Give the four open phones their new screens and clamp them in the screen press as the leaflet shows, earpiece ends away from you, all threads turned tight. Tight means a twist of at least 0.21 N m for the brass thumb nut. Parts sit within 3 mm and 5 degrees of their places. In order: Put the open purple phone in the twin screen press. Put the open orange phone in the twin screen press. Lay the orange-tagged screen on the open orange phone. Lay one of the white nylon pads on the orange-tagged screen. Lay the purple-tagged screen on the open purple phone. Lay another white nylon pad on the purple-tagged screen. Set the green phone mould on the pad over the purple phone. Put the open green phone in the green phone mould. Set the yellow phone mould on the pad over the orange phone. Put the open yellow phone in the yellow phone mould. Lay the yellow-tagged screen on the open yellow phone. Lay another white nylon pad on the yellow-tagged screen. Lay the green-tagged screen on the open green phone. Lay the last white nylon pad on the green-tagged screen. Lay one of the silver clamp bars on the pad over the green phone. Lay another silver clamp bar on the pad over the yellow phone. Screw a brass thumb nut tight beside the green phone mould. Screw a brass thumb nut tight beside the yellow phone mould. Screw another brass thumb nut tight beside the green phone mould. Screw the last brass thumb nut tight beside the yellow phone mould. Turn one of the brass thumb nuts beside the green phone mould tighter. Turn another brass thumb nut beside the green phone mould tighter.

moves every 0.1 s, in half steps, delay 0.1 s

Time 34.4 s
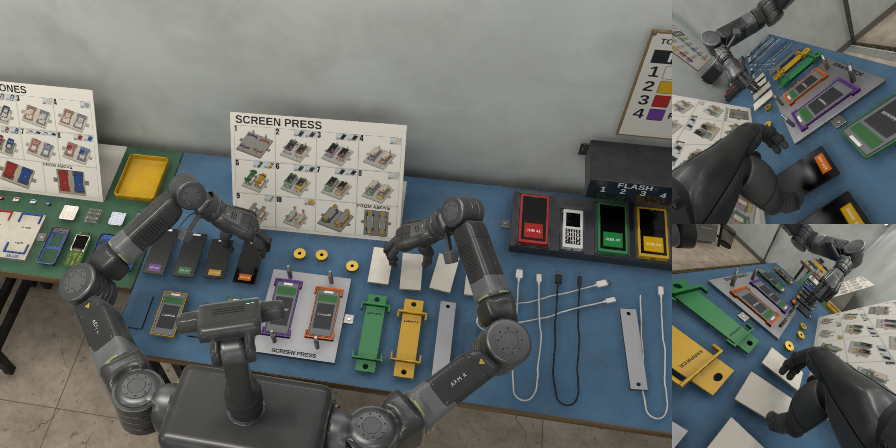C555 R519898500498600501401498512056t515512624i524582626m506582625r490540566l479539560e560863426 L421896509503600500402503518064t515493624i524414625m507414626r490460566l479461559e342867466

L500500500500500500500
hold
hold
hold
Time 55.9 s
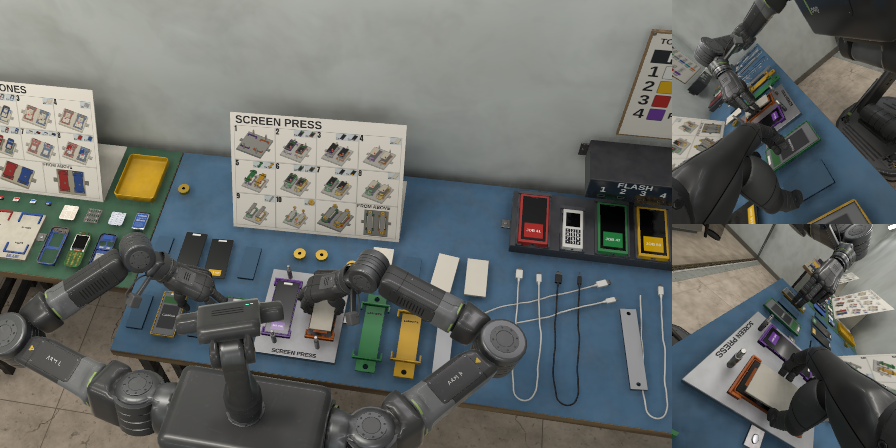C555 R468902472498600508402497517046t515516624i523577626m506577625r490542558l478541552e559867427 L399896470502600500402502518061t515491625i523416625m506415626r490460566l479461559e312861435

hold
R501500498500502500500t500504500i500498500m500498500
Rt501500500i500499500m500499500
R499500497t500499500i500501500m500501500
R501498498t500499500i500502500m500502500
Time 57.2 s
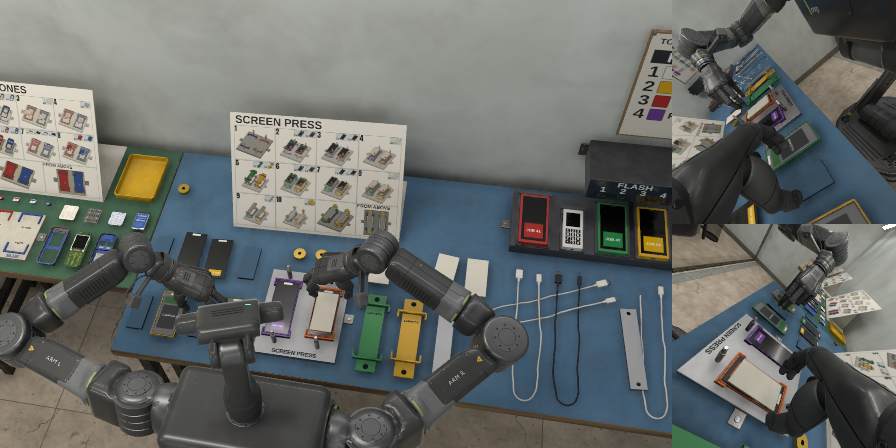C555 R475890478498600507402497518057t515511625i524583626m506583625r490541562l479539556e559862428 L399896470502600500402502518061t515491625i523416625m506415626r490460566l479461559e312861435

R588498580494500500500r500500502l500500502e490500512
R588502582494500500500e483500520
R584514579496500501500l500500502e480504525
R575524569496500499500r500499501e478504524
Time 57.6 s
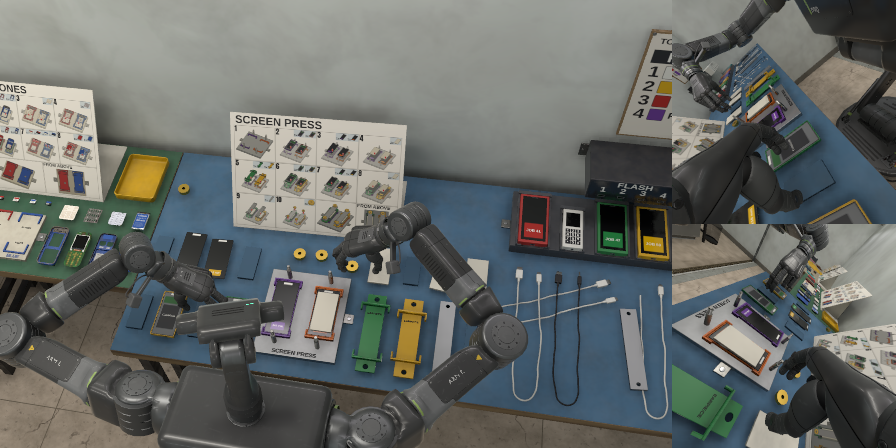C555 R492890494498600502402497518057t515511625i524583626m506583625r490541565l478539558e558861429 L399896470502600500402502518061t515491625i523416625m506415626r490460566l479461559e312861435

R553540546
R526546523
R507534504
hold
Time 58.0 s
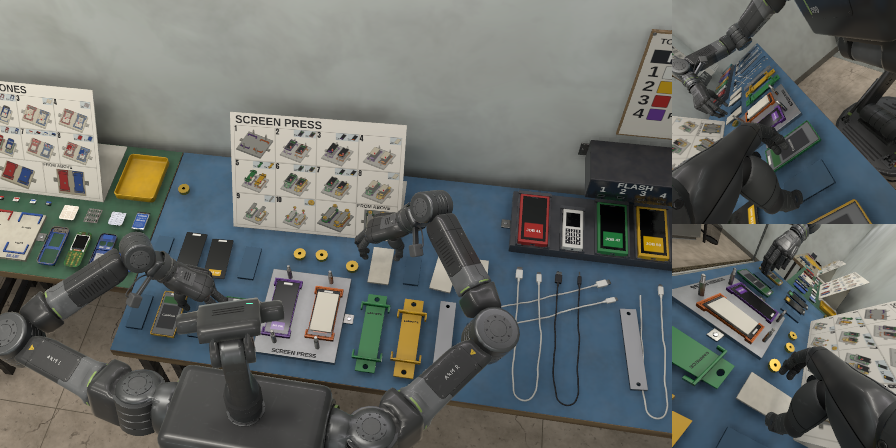C555 R502896504498600500402498518057t515511625i524583626m506583625r490540566l478539560e555863432 L399896470502600500402502518061t515491625i523416625m506415626r490460566l479461559e312861435

R501500498
hold
hold
hold
R496518499
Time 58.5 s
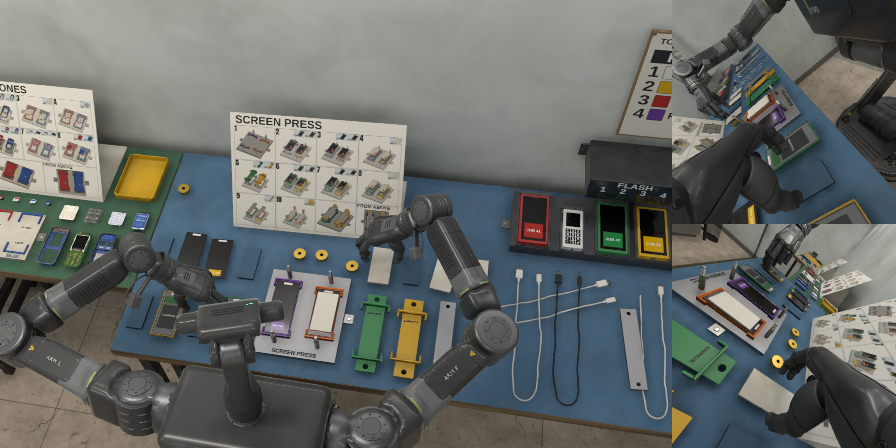C555 R502898504498600501402498518057t515511625i524583626m506583625r490540566l478539560e555864432 L399896470502600500402502518061t515491625i523416625m506415626r490460566l479461559e312861435

R494538498
R497546497
R501534498
R501518498
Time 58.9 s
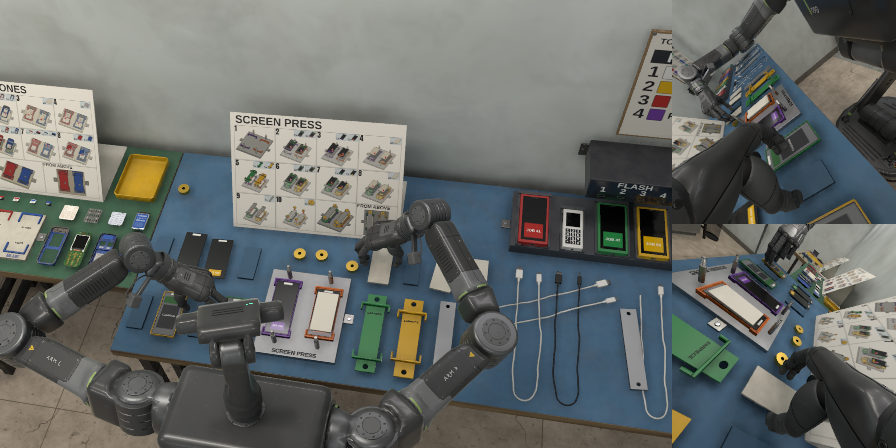C555 R502903504498600501402498518057t515511625i524583626m506583625r490540566l478539560e554867432 L399896470502600500402502518061t515491625i523416625m506415626r490460566l479461559e312861435

hold
hold
hold
Rt500505500i500495500m500495500
hold
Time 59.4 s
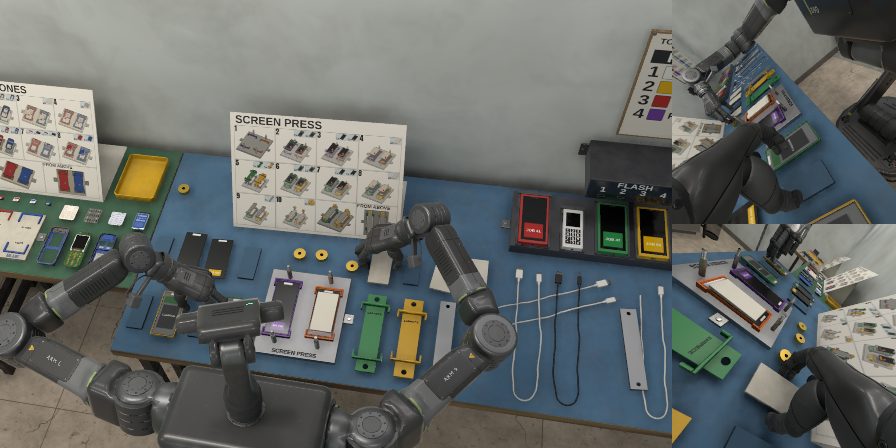C555 R502906504498600501402498518057t515511625i524583626m506583625r490540566l478539560e554868432 L399896470502600500402502518061t515491625i523416625m506415626r490460566l479461559e312861435

Ri500495500m500495500
Rt499504500i500495500m500495500
Rt499499500i500494500m500498500
Rt500502500i500499500
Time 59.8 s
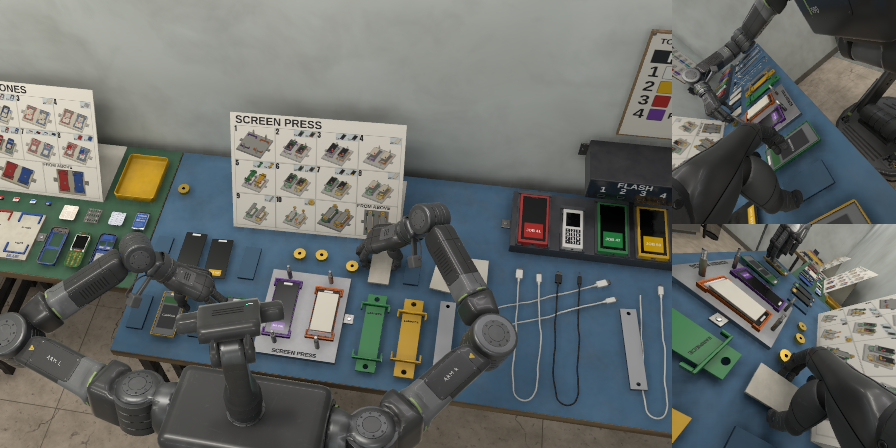C555 R502906504498600501402498518048t515514625i524577626m506577625r490540566l478539560e554868432 L399896470502600500402502518061t515491625i523416625m506415626r490460566l479461559e312861435

Rt501508499i500499499m500498499r500500498l501501498
Rt501510499r500500497
R501492498i500496499m500497499l501501497
R501482498m500496499r500500497
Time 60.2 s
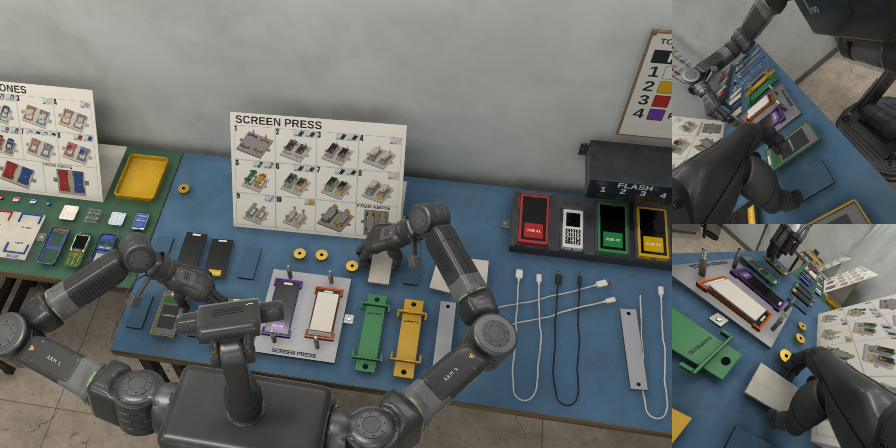C555 R502906504498600501402498518047t515515625i524577625m506577625r490540565l479539559e554868432 L399896470502600500402502518061t515491625i523416625m506415626r490460566l479461559e312861435

R499462497m500495499r500500497l500500498
R497438497l500500498e500470506
R480422490r500500497l500500498e500462506
R453424475502500501500e501466504
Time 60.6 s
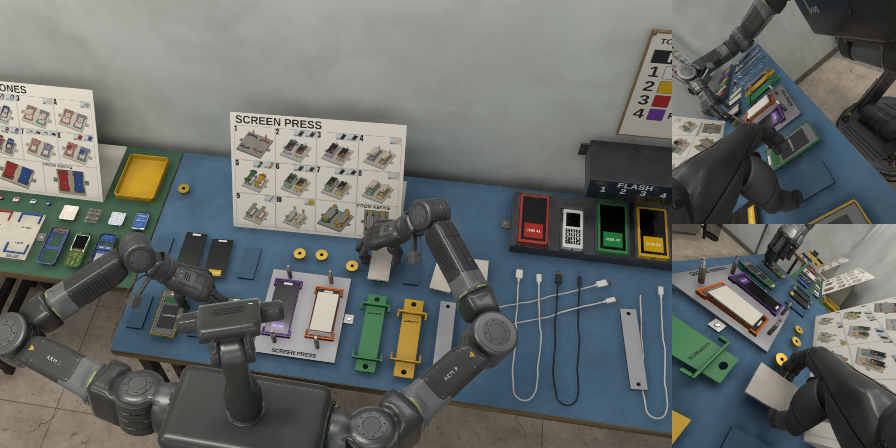C555 R501901504498600501402498518046t515515624i524577625m506577625r490540561l479540555e555866432 L399896470502600500402502518061t515491625i523416625m506415626r490460566l479461559e312861435

R423442459r500501498l500501498e499478504
R404468451504500499500e496490507
R395486448e491496510
R391496445504498499500r500501499e485498516
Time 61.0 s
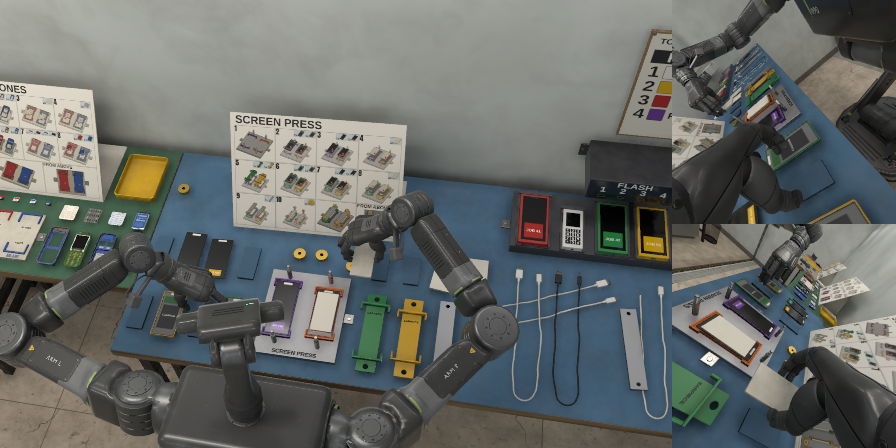C555 R489889498498600502402498518046t515515624i524576625m506577625r490541558l478541553e554860433 L399896470502600500402502518061t515491625i523416625m506415626r490460566l479461559e312861435

R389496445504498501500e479496521
R391500445504500501500e475494526
R391498445504500501500
R393498446504500499500
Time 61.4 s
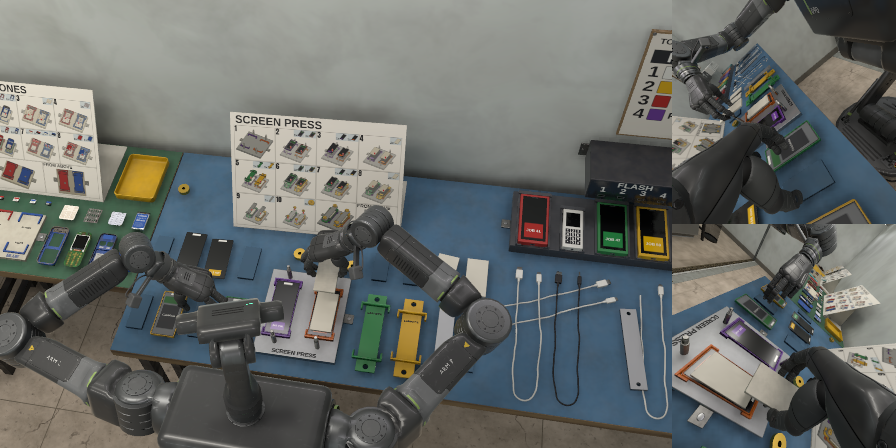C555 R471889490499600504402498517046t515515624i524576625m506577625r490542558l478541553e551860437 L399896470502600500402502518061t515491625i523416625m506415626r490460566l479461559e312861435

R397508447504500499500
R404526451504500501500
R428544463504500501500
R461552477
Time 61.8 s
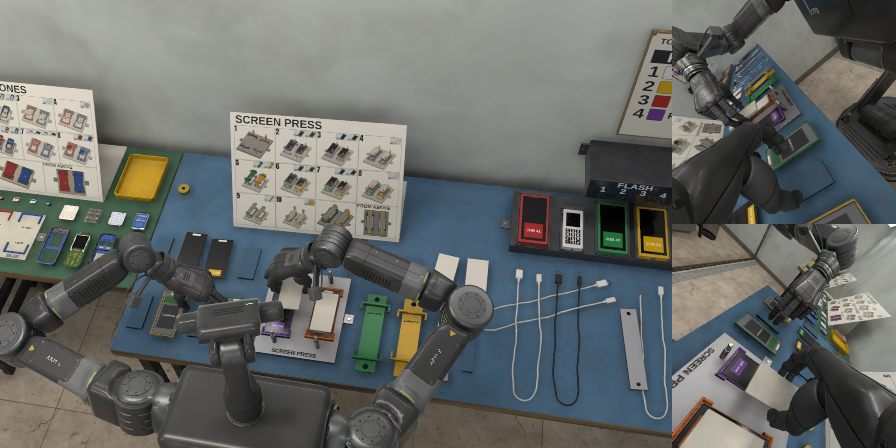C555 R448891479500600507402498518046t515515624i524576625m506577625r490542558l478541553e543859444 L399896470502600500402502518061t515491625i523416625m506415626r490460566l479461559e312861435

R488542490
R501524496
R501506498
hold
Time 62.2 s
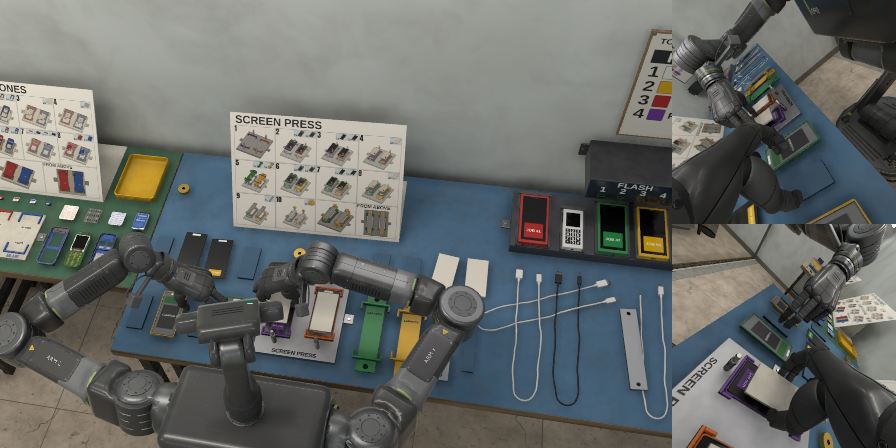C555 R443900476499600508402498518046t515515624i524576625m506577625r490542558l478541553e540863445 L399896470502600500402502518061t515491625i523416625m506415626r490460566l479461559e312862435

hold
hold
R504502499
R507508498t502508499i499496500
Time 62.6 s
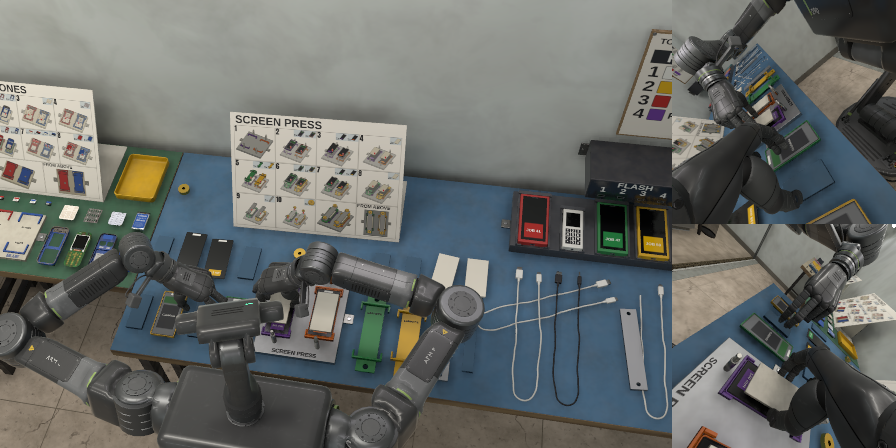C555 R442900476499600508402498518046t515515624i524576625m506577625r490542558l478541553e540863445 L399896470502600500402502518061t515491625i523416625m506415626r490460566l479461559e312861435

R505514497
R503516497
R501510498
R501504498
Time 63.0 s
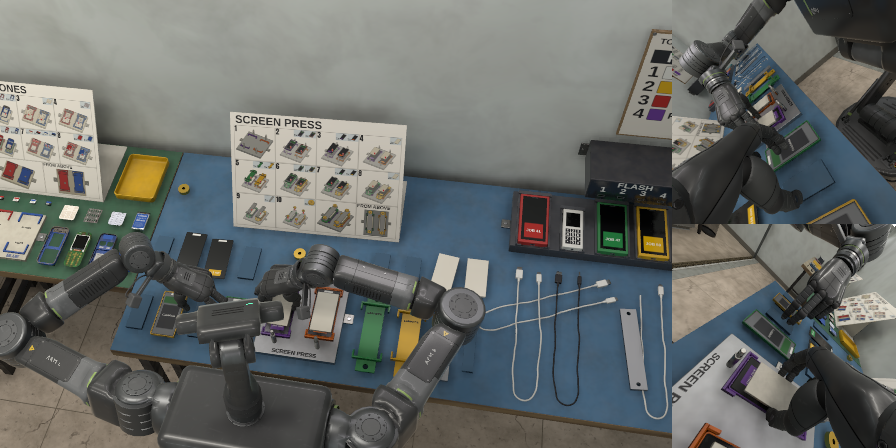C555 R443902476499600508402498518046t517515624i523577626m506576625r490542558l478541553e540865445 L399896470502600500402502518061t515491625i523416625m506415626r490460566l479461559e312861435

hold
Rt499508499m500497499
hold
Rt500504500i500498500m500498500
Rt501500500i500499500m500499500
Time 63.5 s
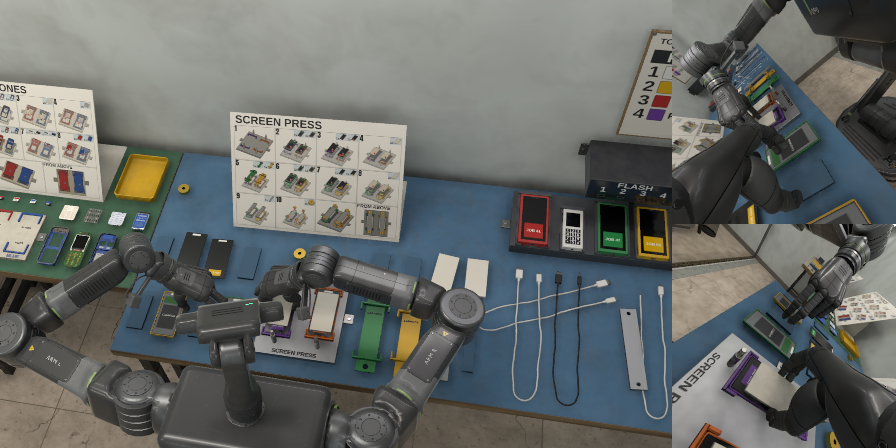C555 R443903476499600508402498518046t517515624i523577626m506577625r490542558l478541553e540865445 L399896470502600500402502518061t515491625i523416625m506415626r490460566l479461559e312861435

Rt501499500i500501500m500501500
Rt500498500i500502500m500502500
R503492499t500498500i500503500m500503500
R503476499t500497500i500503500m500503500e499480502
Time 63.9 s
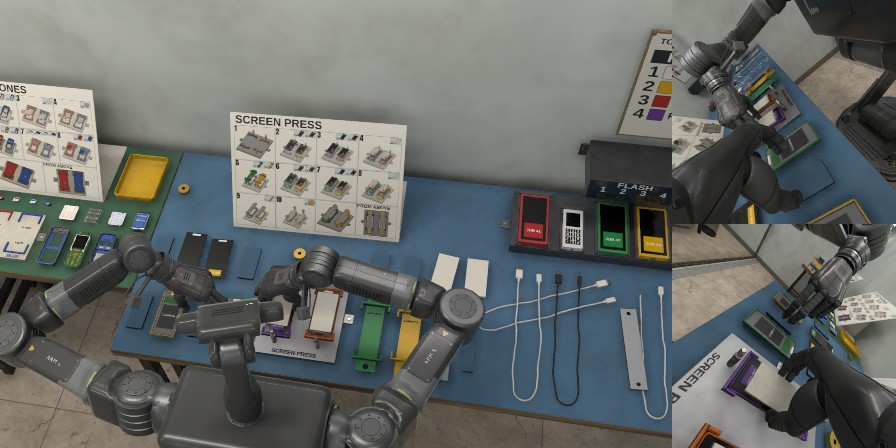C555 R443903476499600508402498518049t517514624i524578626m506577625r490542558l478541553e540865445 L399896470502600500402502518061t515491625i523416625m506415626r490460566l479461559e312862435

R514462496t500496500i500504500m500503500
R533458487t499498500m500503500r500499503l500500502
R564468476r500499504
R592482468498500499500l501497503
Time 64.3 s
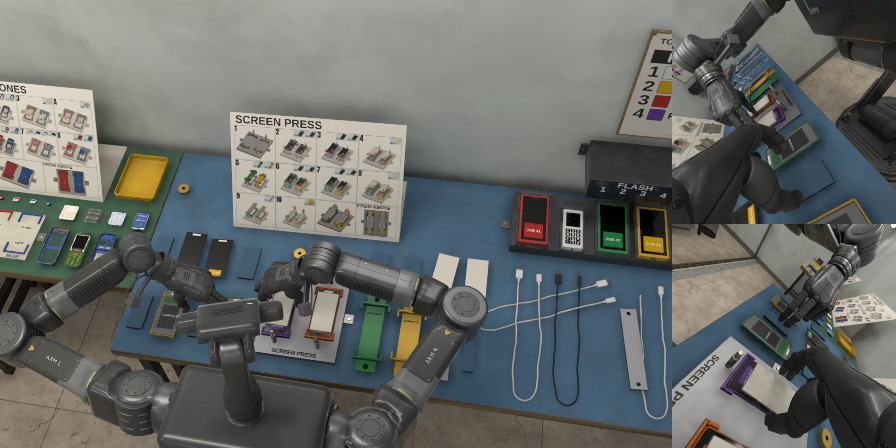C555 R445898476499600508402498518057t517510624i524582626m506582625r490542558l478541553e542861444 L399896470502600500402502518061t515491625i523416625m506415626r490460566l479461559e312861435

R609492465494500500500l501498503
R614498462493500502500t499501500r500500502l501499504
R614498462493500502500r500500502e575502408
R612500464493498502500r500500502e568498404
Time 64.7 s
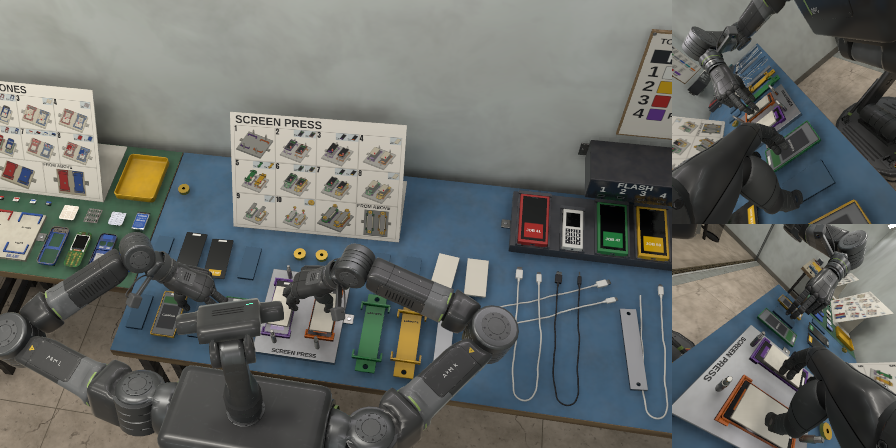C555 R464895470499600506402498518057t516510624i524583626m506583625r490541562l479539557e557862431 L399896470502600500402502518061t515491625i523416625m506415626r490460566l479461559e312861435

R612500464492498500500r500500502l500500501
R609502465492500500500r500500502l500500501
R596506469494500500500
R572514476
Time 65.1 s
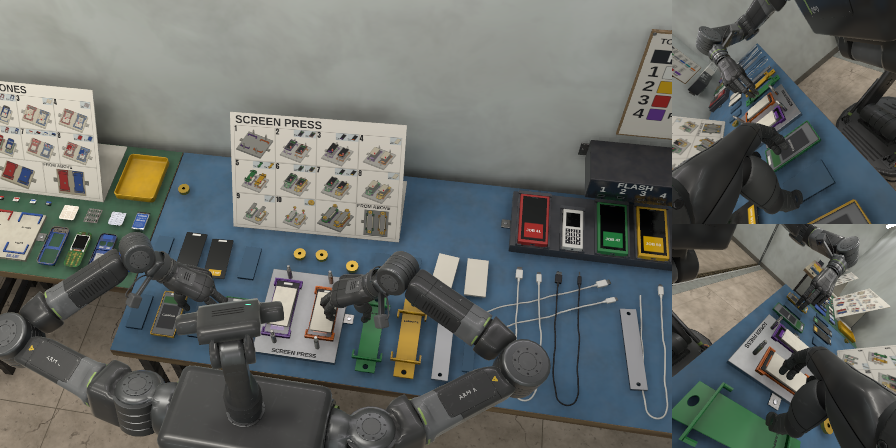C555 R482896464498600503402497517057t515511624i524583626m506583625r490541564l479539559e569862412 L399896470502600500402502518061t515491625i523416625m506415626r490460566l479461559e312861435

R543514484
R519510493r500499501
R505502497
hold
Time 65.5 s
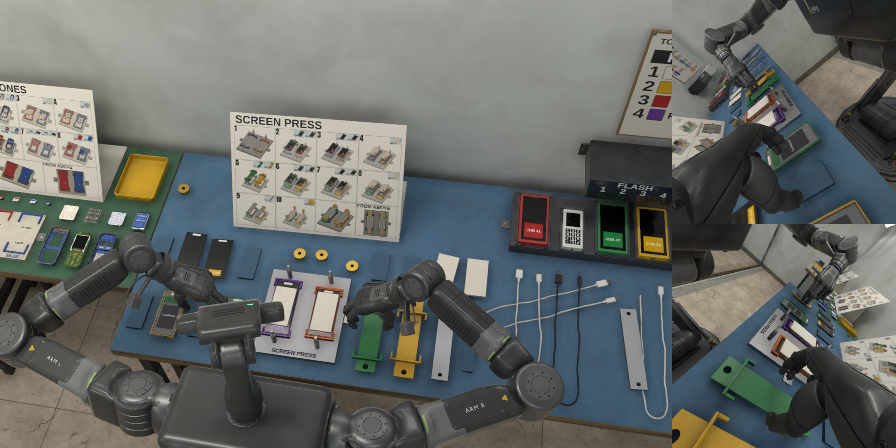C555 R495898460497600501402497517057t515511624i524583626m506583625r490541566l479539560e572863402 L399896470502600500402502518061t515491625i523416625m506415626r490460566l479461559e312861435

hold
hold
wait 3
R498520499t500501500m500499500
R499540497500502500500t500506500i500497500m500497500r500501498l500500499
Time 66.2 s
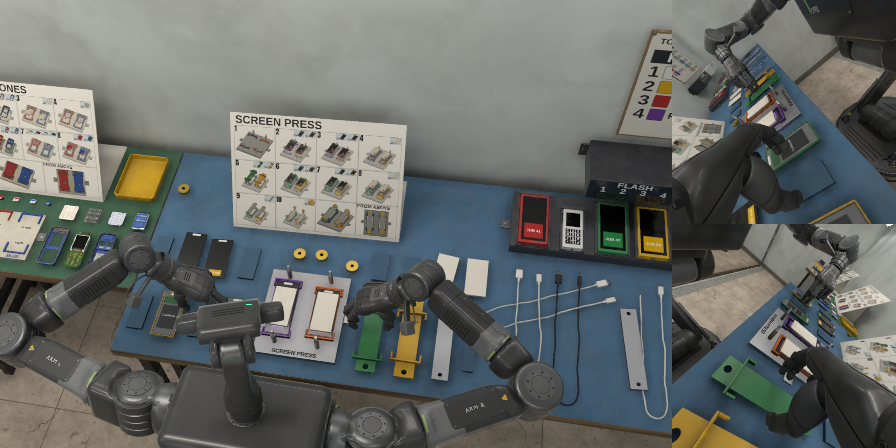C555 R495898460498600500402498517057t515511624i524583626m506583625r490540566l479539560e572863403 L399896470502600500402502518061t515491625i523416625m506415626r490460566l479461559e312861435

R499548497t500502500i500498500m500498500r500501500l501500500
R501536498t500503500l501500500
R501520498t500499500i500499500m500499500r500500501l500500501
hold
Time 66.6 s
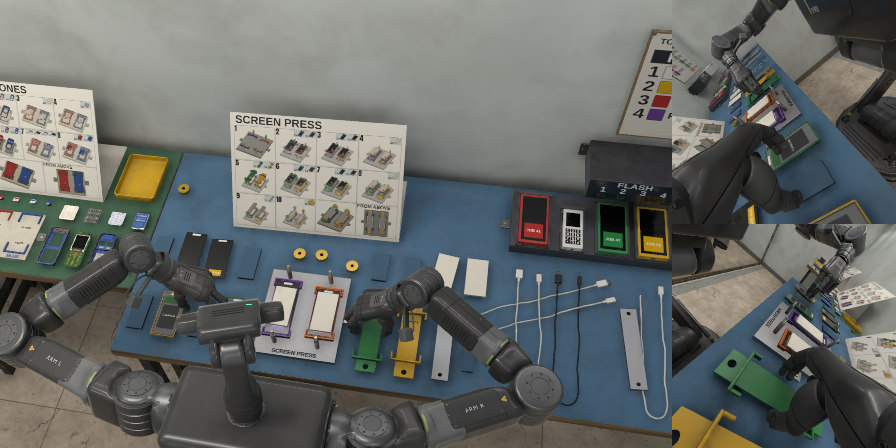C555 R495905460498600500402498518051t515514624i524581626m506580625r490541566l479539559e572865402 L399896470502600500402502518061t515491625i523416625m506415626r490460566l479461559e312861435

hold
hold
Rt500505500i500495500m500495500
hold
Ri500495500m500495500
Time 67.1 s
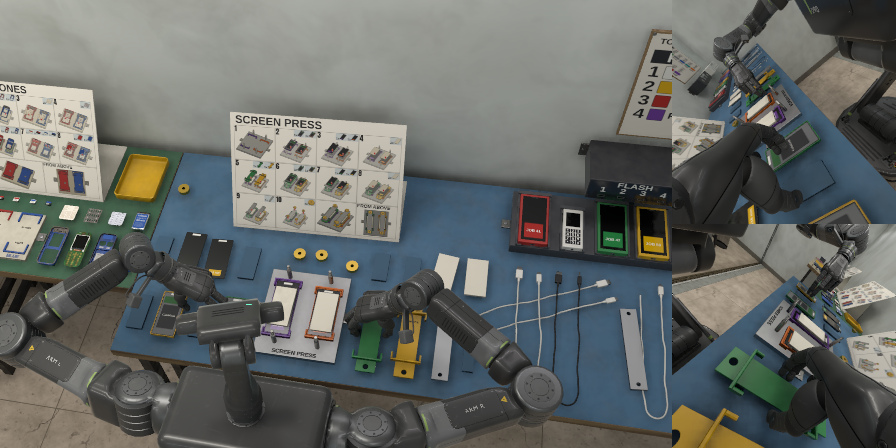C555 R495907460498600500402498518049t515514624i524579626m506579625r490541566l479539560e572866402 L399896470502600500402502518061t515491625i523416625m506415626r490460566l479461559e312861435

Rt500504500i500494500m500495500
Rt500499500i500494500m500499500
Rt500502500i500499500l500500499
Rt500507499i500498499m500498499r500500498l500500498
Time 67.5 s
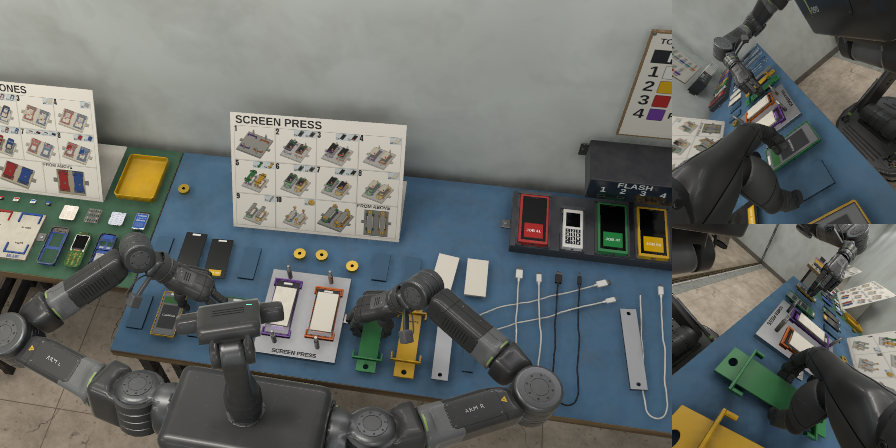C555 R495907460498600500402498518041t515517625i524573626m506574626r490541566l479539560e572866402 L399896470502600500402502518061t515491625i523416625m506415626r490460566l479461559e312861435

Rt501511498i500497499m500496499r500500497l501500497
R500492500
R500482500i499495499m500495499r500500497l501501497
R498464499r500500497
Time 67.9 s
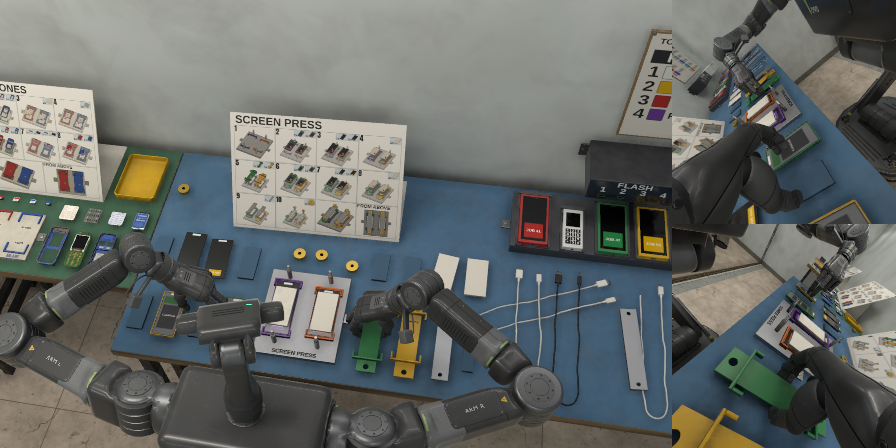C555 R495907460498600500402498518040t515519624i524574626m506574625r490540564l479539557e572865402 L399896470502600500402502518061t515491625i523416625m506415626r490460566l479461559e312861435

R496444499l500500498e499476510
R480428504r500500497l500500498
R456426514
R426442523r500500497l500501498
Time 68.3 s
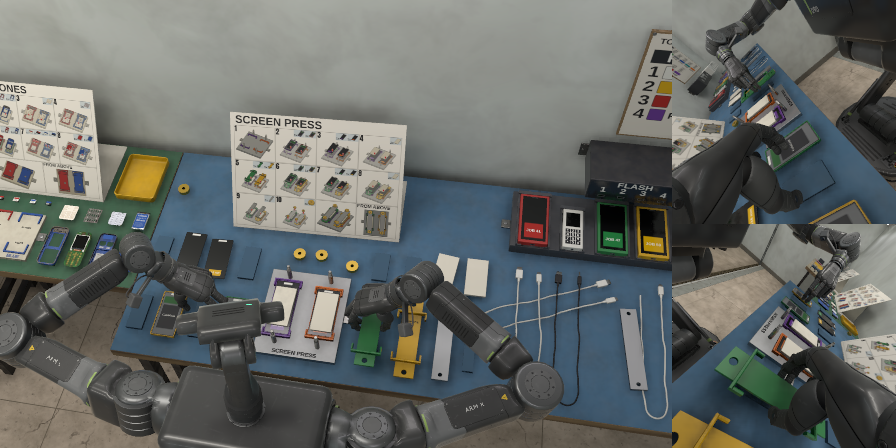C555 R495900460498600500402498518040t515518624i523573625m507573625r490540561l479540555e572862404 L399896470502600500402502518061t515491625i523416625m506415626r490460566l479461559e312861435

R407466530 L500498500
R396486532
R393496534r499501498l500501498e439492596
R391496533502500501500e434488592
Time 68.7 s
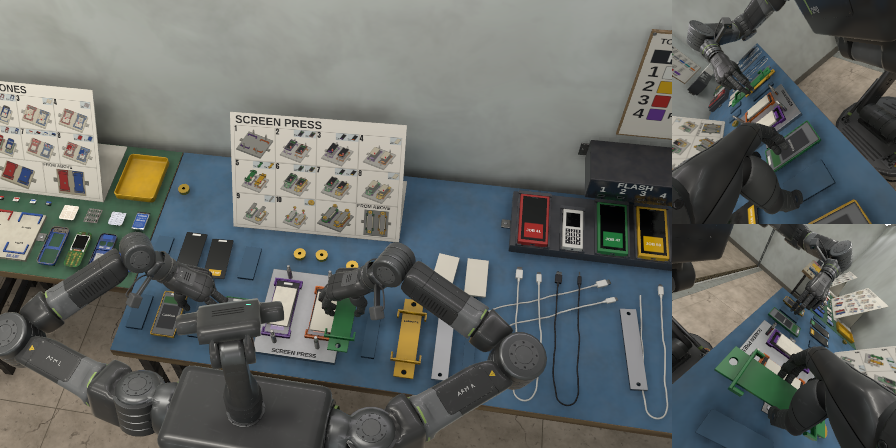C555 R478890465498600500402498518040t515518624i523573625m507573625r491540558l479540553e564860420 L399896470502600500402502518061t515491625i523416625m506415626r490460566l479461559e312861435

R393498534e427488586
R396498532t500509499r500502499e423492579
R398498531e421492572
R414502526
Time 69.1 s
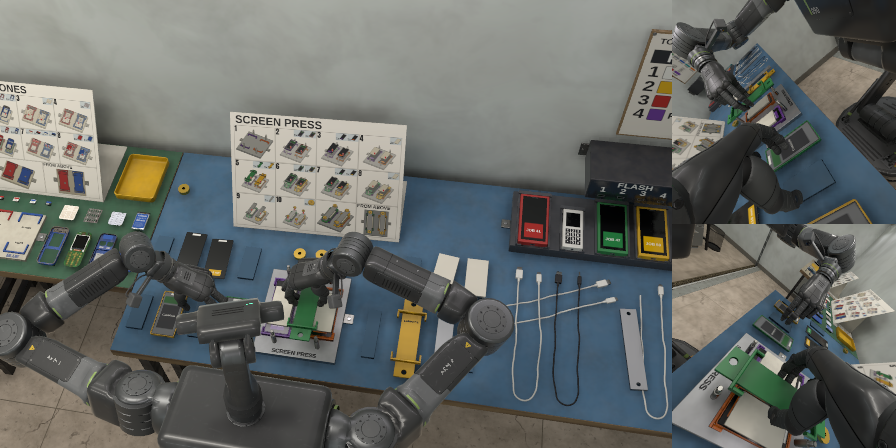C555 R457890472498600500402498518040t515518624i523573625m507573625r490542556l478541551e551858437 L399895470502600500402502518061t515491625i523416625m506415626r490460566l479461559e312861435

R433508519
R461510511
R484506503
hold
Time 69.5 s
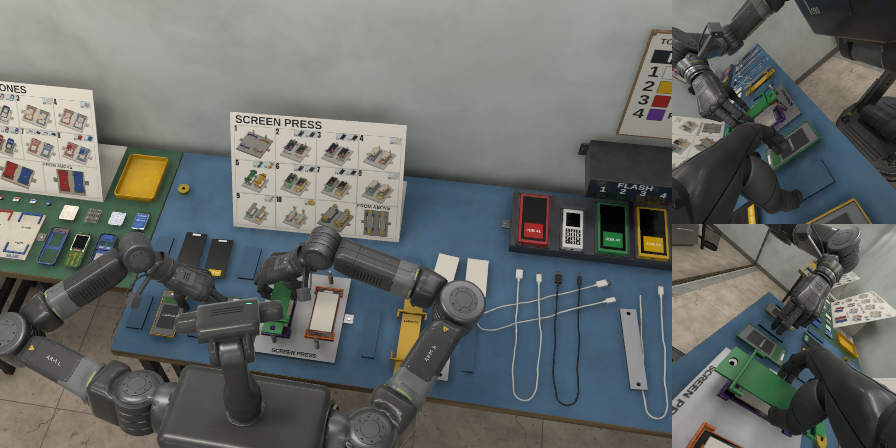C555 R443892477498600500402498518040t515518624i523573625m507573625r490543556l478541551e539858446 L399896470502600500402502518061t515491625i523416625m506415626r490460566l479461559e312861435

hold
hold
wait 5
R503498497503500499500
R504498495504500499500
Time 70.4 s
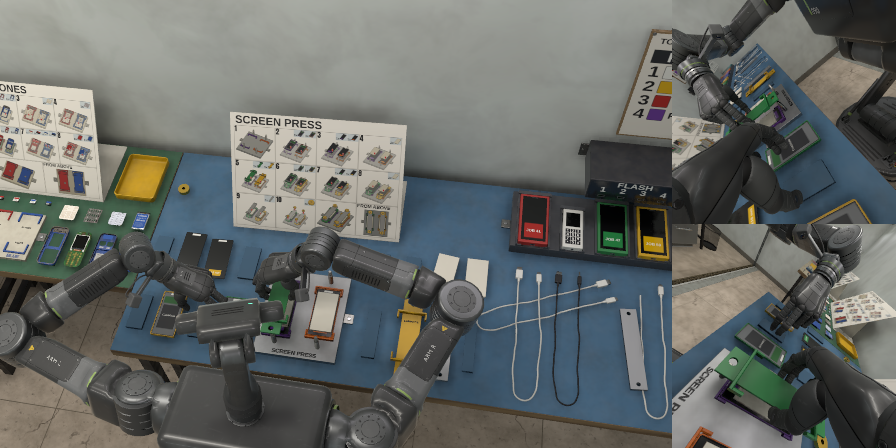C555 R443892477498600500402498518040t515518624i523573625m507573625r490543556l478541551e539858446 L399896470502600500402502518061t515491625i523416625m506415626r490460566l479461559e312861435

R504502495
R501506496
R501516496
R501522496502500501500
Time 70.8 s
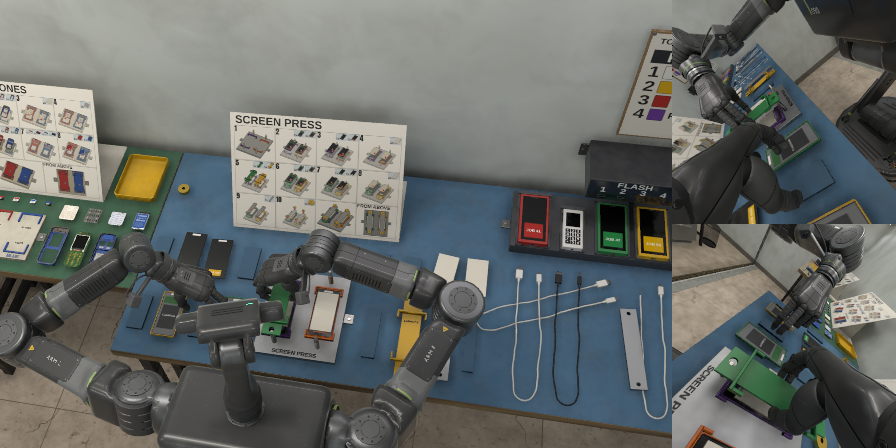C555 R443893476498600502402498518040t515518624i523573625m507573625r490543556l478541551e540859446 L399896470502600500402502518061t515491625i523416625m506415626r490460566l479461559e312861435

R503522497
R503514499
R500508500
R498502499
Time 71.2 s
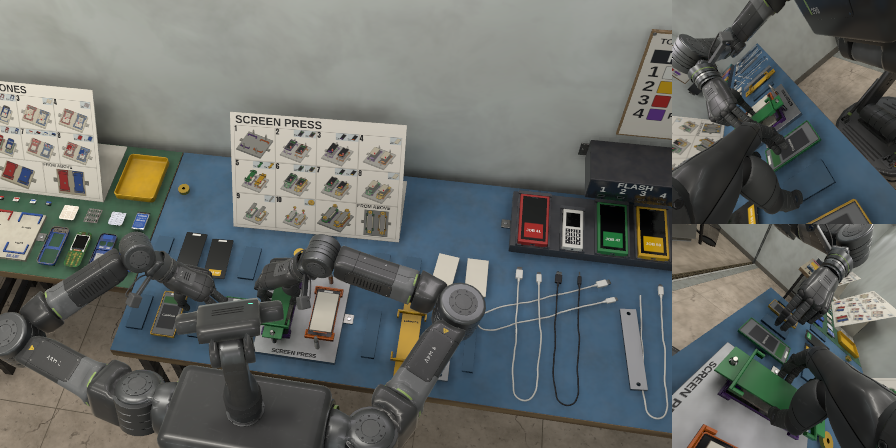C555 R443897476498600503402497518040t515518624i523573625m507573625r490543556l478541551e540861445 L399896470502600500402502518061t515491625i523416625m506415626r490460566l479461559e312861435

R499500496
R502498494
R506498495
R506498500
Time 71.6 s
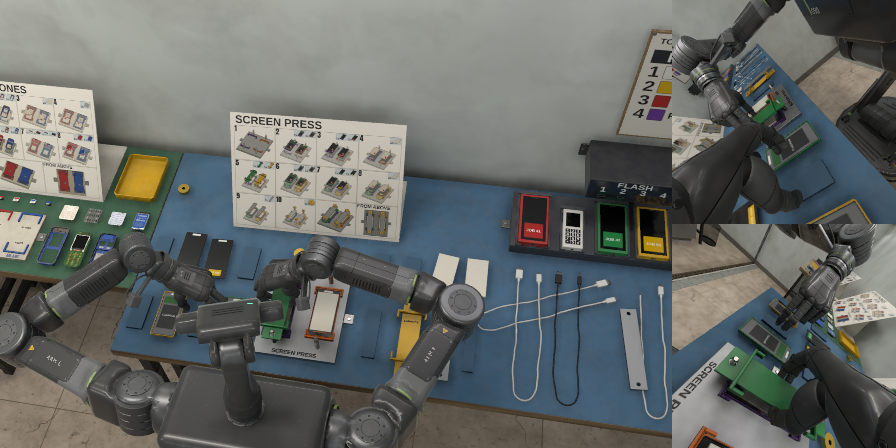C555 R443898476498600503402497518040t515518624i523573625m507573625r490543556l478541551e540861445 L399896470502600500402502518061t515491625i523416625m506415626r490460566l479461559e312861435

R504498501
R501500503
R498500499
R497500497
